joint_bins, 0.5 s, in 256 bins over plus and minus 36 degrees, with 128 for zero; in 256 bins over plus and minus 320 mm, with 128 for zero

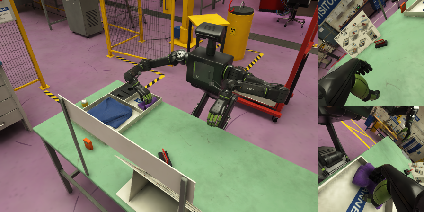R joints 48 60 -38 95 111 -92 -71, 413 -278 38, -1 8 -100, -17 98 8, 48, tips 15 14 125, 22 78 126, 3 76 126, -13 78 123, -29 80 111. L joints 108 72 -89 125 76 -79 53, 437 278 170, 0 0 -100, -100 1 0, 63, tips 15 -8 125, 21 -86 126, 4 -86 126, -12 -86 121, -27 -88 109. Torso joints 306. Base. Camera 1382 671 1055, -60 -51 -62, -64 77 -2

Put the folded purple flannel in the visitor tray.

130 131 130 123 128 127 128 170 128 129 128 128 128 128 129 132 127 128 130 127 129 130 128 128 128 128 128 128 128 128 166 128 128 128 128 128 128 128 128 128 128 128 128 128 128 128 128 128 128 128
